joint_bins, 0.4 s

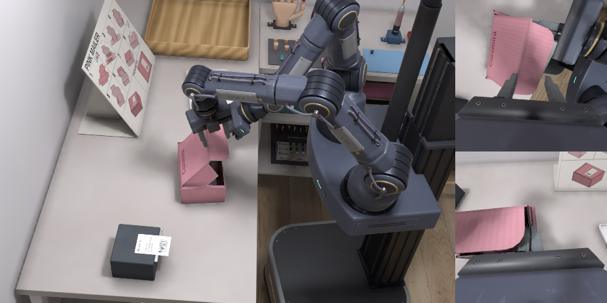R joints -62 44 -43 130 34 -25 -5, 486 -89 102, 78 -3 -63, -5 -100 -1, 2. L joints -24 45 1 68 -7 86 -52, 488 17 193, -25 -11 -96, -95 -16 26, 55. Torso joints 473. Base. Camera 705 1253 1393, -14 -69 -71, -99 15 5

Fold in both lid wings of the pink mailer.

128 128 128 128 128 128 128 1 123 164 134 82 121 168 104 127 128 128 128 128
